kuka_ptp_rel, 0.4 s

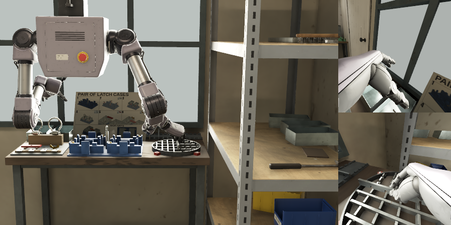R joints -41 23 109 -39 -55 138, 268 -471 56, 54 -5 -84, 1 -100 6, 0, tips 15 41 123, 21 55 125, 5 54 125, -12 43 56, -28 40 51. L joints -19 -1 140 157 55 -105, 450 200 256, 75 -25 -61, -46 -86 -22, 96, tips 15 12 123, 26 -105 124, 5 -106 125, -16 -106 122, -40 -102 103. Torso joints 543. Base. Camera -1845 -381 589, 98 -2 -18, -2 -100 1

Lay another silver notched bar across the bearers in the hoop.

R: PTP_REL {A1 2.11, A2 -2.92, A3 -1.62, A4 -2.88, A5 -2.00, A6 -1.98}
L: PTP_REL {A1 -0.07, A2 -0.14, A3 0.01, A4 -0.02, A5 -0.08, A6 -0.08}
